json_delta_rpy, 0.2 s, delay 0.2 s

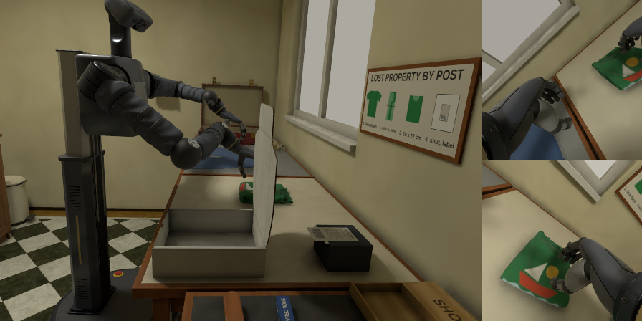R 548 37 96, 18 0 -98, 98 1 18, 46, tips 15 17 124, 21 78 125, 4 78 125, -13 78 122, -27 80 110. L 466 295 198, 11 -5 -99, -99 7 -12, 46, tips 15 -16 124, 21 -78 125, 4 -78 125, -12 -78 122, -28 -80 110. Base. Camera 495 -1186 442, 0 97 -23, 100 1 5

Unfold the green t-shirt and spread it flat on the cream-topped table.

{"right": {"position": {"x": -14.3, "y": 0.8, "z": -7.5}}, "left": {"position": {"x": -8.8, "y": 2.1, "z": 1.1}, "rotation": {"roll": 0.5, "pitch": -0.3, "yaw": 0.1}}}
